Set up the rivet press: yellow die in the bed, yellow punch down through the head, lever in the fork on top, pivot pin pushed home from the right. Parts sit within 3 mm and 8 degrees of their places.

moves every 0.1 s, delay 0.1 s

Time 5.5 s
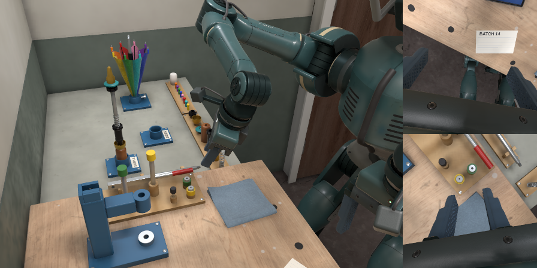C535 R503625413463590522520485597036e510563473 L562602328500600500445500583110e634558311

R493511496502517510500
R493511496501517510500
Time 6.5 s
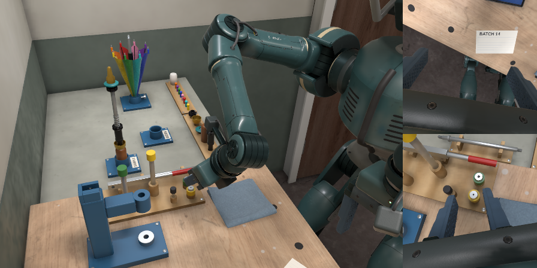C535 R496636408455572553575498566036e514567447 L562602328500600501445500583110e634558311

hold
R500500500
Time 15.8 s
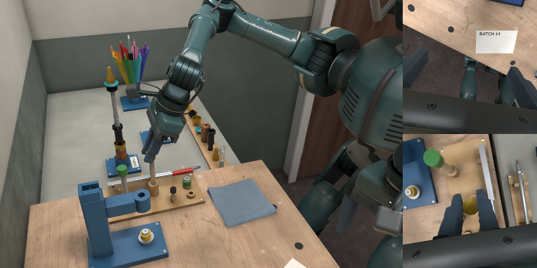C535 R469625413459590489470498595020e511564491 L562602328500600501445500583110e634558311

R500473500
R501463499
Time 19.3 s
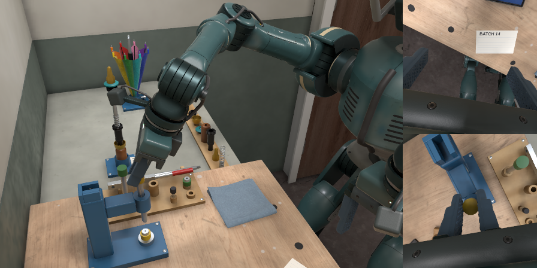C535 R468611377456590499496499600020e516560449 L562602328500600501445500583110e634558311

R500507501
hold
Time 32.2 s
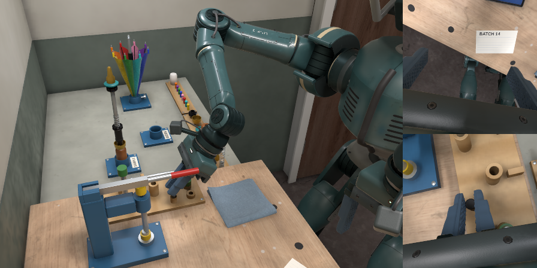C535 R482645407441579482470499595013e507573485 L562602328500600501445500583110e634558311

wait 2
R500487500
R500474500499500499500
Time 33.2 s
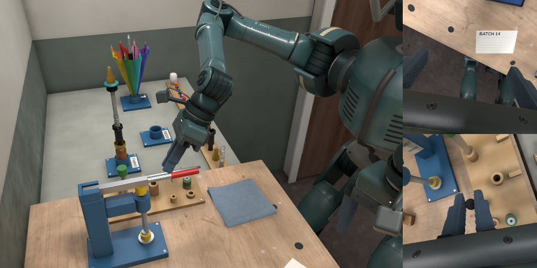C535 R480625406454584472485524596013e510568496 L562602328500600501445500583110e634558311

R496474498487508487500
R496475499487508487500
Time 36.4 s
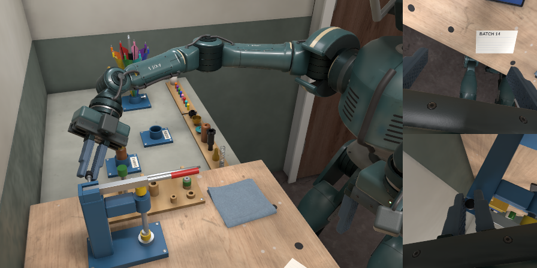C535 R445614381487550414575562525013e505589482 L562601328500600500445500584110e634558311

R504501486
hold
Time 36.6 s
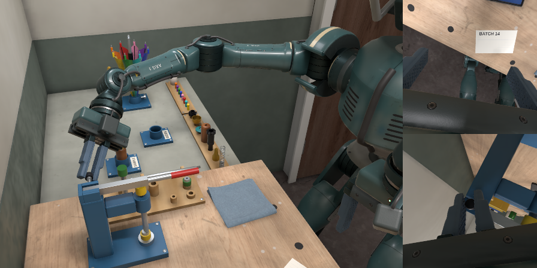C535 R445614380487550414575562524013e505589481 L562601328500600500445500584110e634558311

R503501492
hold
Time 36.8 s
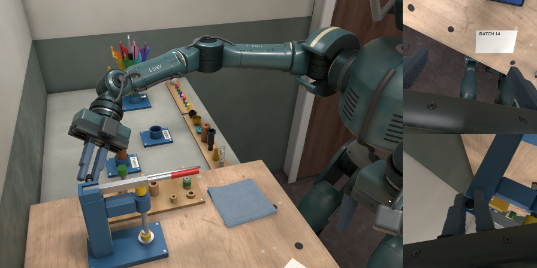C535 R446614379487550414575562525013e505589480 L562601328500600500445500584110e634558311

hold
R503501492
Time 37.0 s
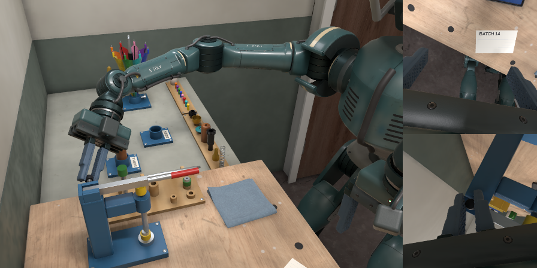C535 R446614378487550414575562525013e505589480 L562601328500600500445500583110e634558311

R504501489
R504501487
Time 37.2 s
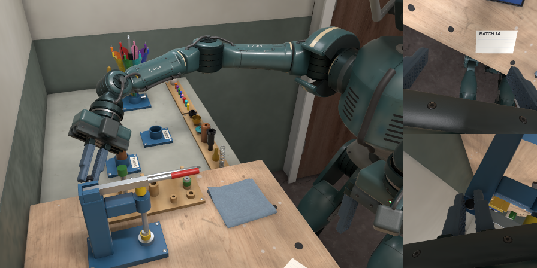C535 R446614377487550414575562525013e505589479 L562601328500600500445500583110e634558311

R505502487
R504502490
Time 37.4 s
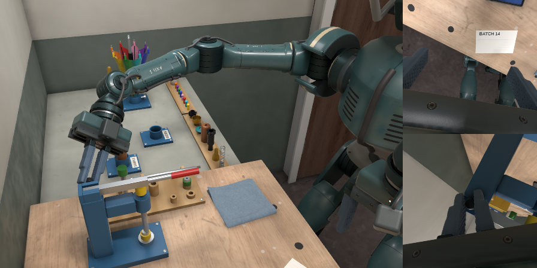C535 R447614376487550414575562524013e505589478 L562601328500600500445500583110e634558311

hold
R503502493
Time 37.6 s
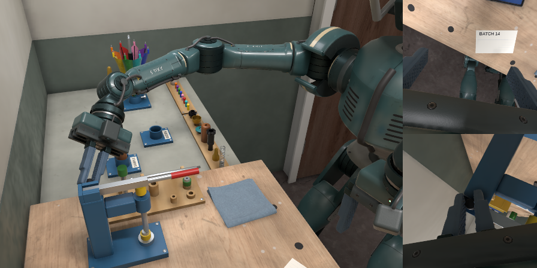C535 R447614375487550414575562524013e505589478 L562601328500600500445500583110e634558311

hold
R503502494
R502501497
R500501500500499499510
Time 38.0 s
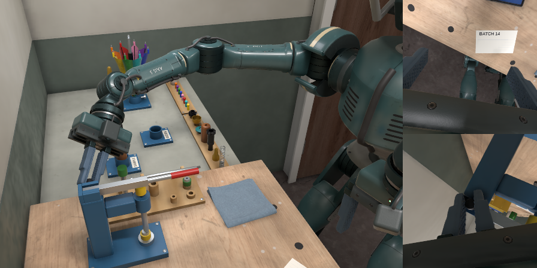C535 R447614375487550414575562525013e505589478 L562601328500600500445500583110e634558311

hold
hold
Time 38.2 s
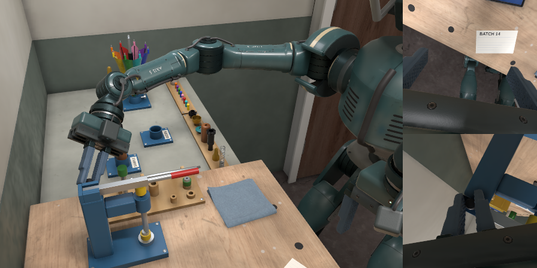C535 R447614375488550414575561525023e505589477 L562602328500600501445500583110e634558311

hold
R500501501500500500517
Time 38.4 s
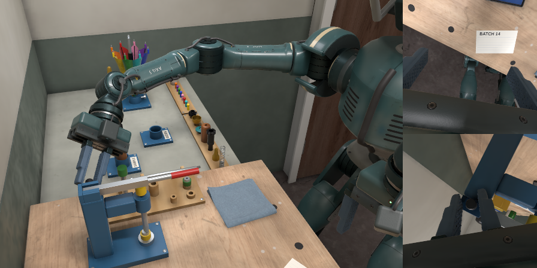C535 R447614375488550414575561525023e505589477 L562602328500600501445500583110e634558311

R498498509
R497493518
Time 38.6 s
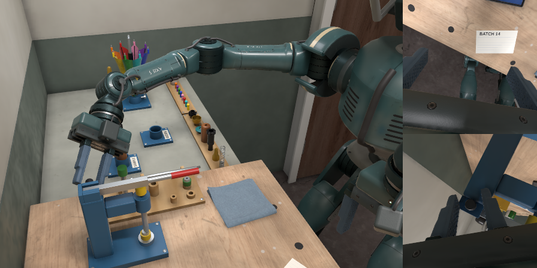C535 R447614377488550414575561525040e505589478 L562602328500600501445500583110e634558311

R504485526e502490527
R514479529e505485537
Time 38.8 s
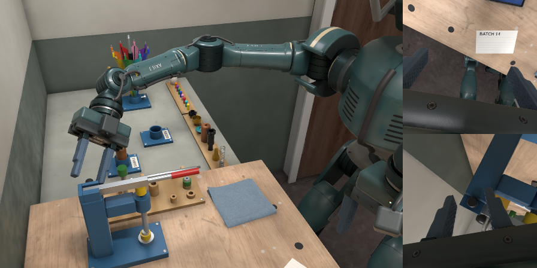C535 R446612380488550414575561525040e505589480 L562602328500600501445500583110e634558311

R520476528
R521477524
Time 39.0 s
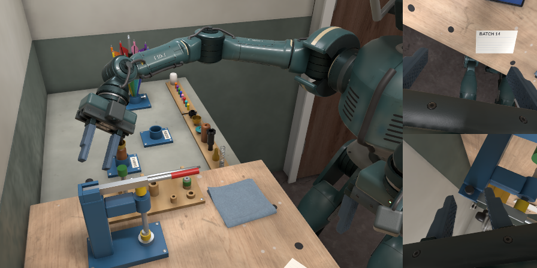C535 R451606388487550414575561525040e506584492 L562602328500600501445500583110e634558311

R518481519
R514486514
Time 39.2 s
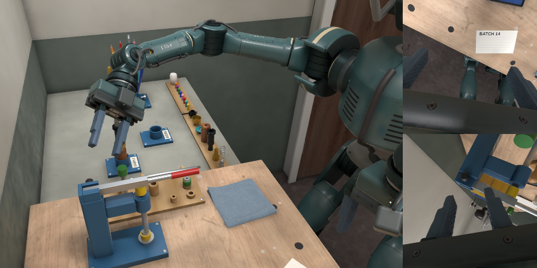C535 R454603391487550414575561524040e507583495 L562602328500600501445500583110e634558311

R507493508
hold
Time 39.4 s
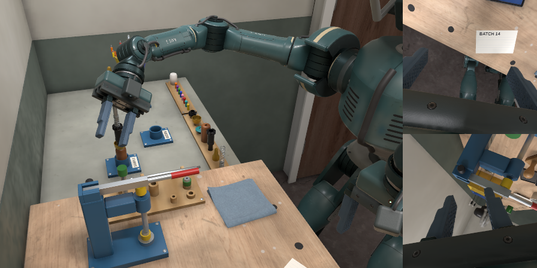C535 R457600394488550414575561525040e509581500 L562602328500600501445500583110e634558311

hold
hold
hold
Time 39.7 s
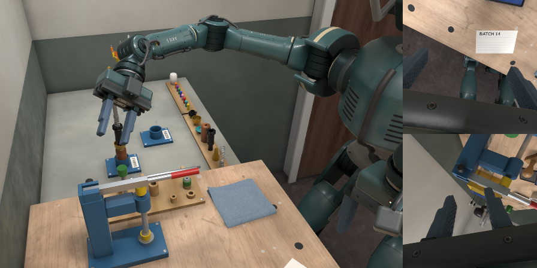C535 R457600394488550414575561525040e509581500 L562602328500600501445500583110e634558311

hold
R500500500500500501500
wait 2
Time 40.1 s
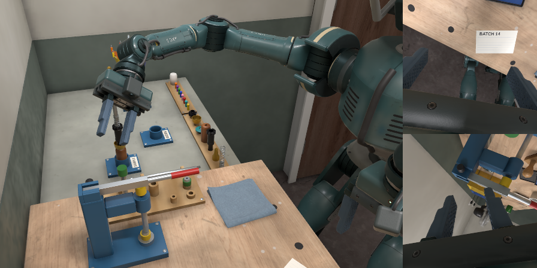C535 R457600394487550414575562525040e509582500 L562602328500600501445500583110e634558311

hold
hold
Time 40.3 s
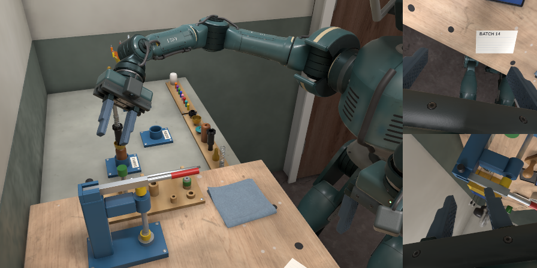C535 R457600394487550414575562525040e509581501 L562602328500600501445500583110e634558311

hold
hold
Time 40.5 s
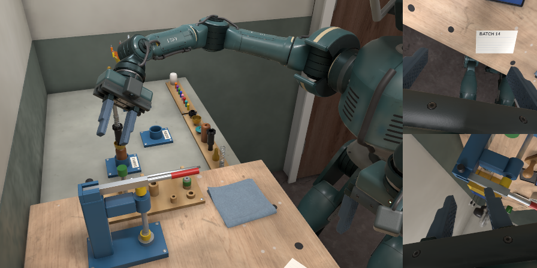C535 R457600394487550414575562525040e509581501 L562602328500600501445500583110e634558311

hold
hold
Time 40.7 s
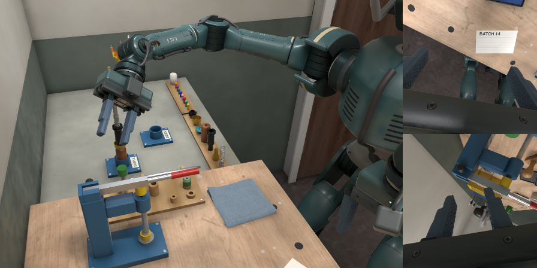C535 R457600394487550414575562525040e509581501 L562602328500600501445500583110e634558311

hold
hold
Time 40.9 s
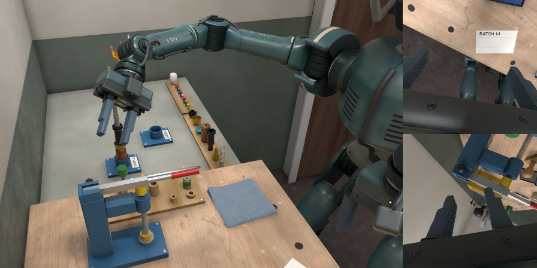C535 R457600394487550414575562525040e509581501 L562602328500600501445500583110e634558311

done
